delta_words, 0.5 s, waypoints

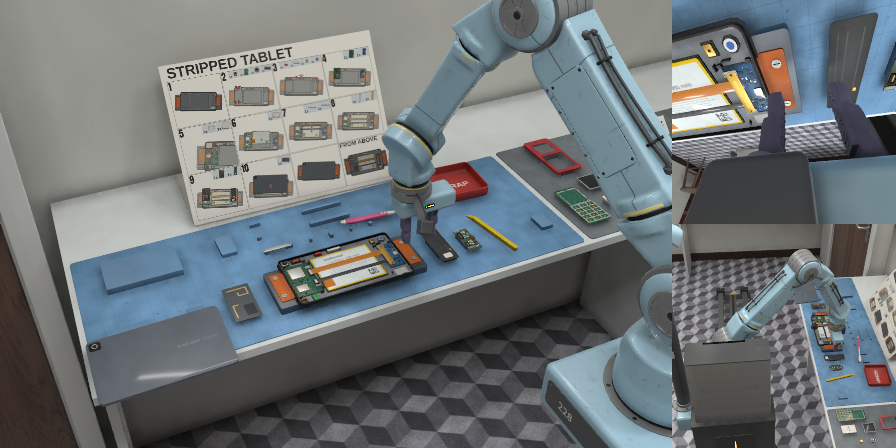R 112 827 1064, 0 100 0, 92 0 39, 37. Base. Camera 877, -1 60 80, 100 2 0

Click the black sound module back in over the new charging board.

R right 36 down 20 away 18 close 1 B500500500
